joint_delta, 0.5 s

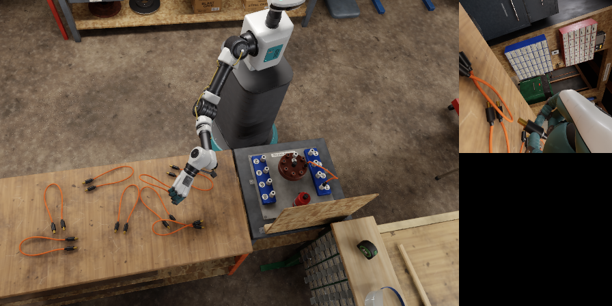R joints 36 43 65 -14 -55 17, 533 -719 955, -4 -65 -75, 82 -46 35, 2, tips 18 35 106, 18 59 108, 6 45 62, -10 43 56, -22 42 51. Torso joints 290. Base. Camera 1021 -834 2387, -37 27 -89, 43 90 10

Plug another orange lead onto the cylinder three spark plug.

R462533516450612400498t503527480i508468472m500499501r500499500l501500501 B500500500
